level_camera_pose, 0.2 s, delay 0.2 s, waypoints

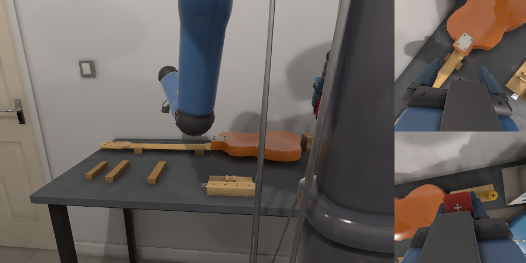R 548 171 1026, 6 88 47, 99 0 -12, 46. L -3 210 954, 46 80 39, 38 22 -90, 94. Base. Camera 391, -1 27 96, 100 2 0
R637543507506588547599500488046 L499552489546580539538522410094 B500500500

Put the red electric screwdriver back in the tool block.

R637551506505588547599500488036 L499552489546580538538521410094 B499500500
